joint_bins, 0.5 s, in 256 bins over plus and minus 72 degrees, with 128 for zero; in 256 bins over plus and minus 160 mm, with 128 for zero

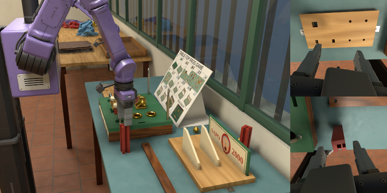R joints 157 7 2 136 -13 -26 13, 359 -245 147, 0 0 -100, 19 -98 0, 58. L joints 165 49 -6 123 -47 -60 30, 401 370 171, 0 0 -100, -21 -98 0, 69. Torso joints 787. Base. Camera 192 -1231 653, 22 90 -38, 97 -24 0

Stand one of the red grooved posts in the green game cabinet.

111 124 127 125 123 145 125 157 128 128 128 128 128 128 128 187 128 128 128 128
